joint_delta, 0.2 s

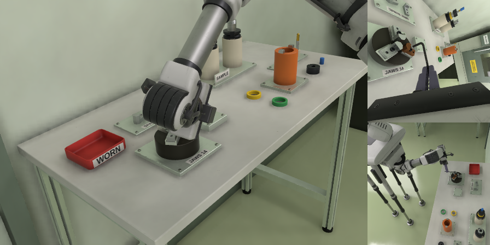R joints -6 122 -114 121 -86 115 87, 583 203 132, 57 -68 -47, 14 -48 87, 4. Torso joints 596. Base. Camera -34 590 503, 77 -42 -48, -51 -86 -8

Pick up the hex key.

R496501496499503498502496 T499 B500500500
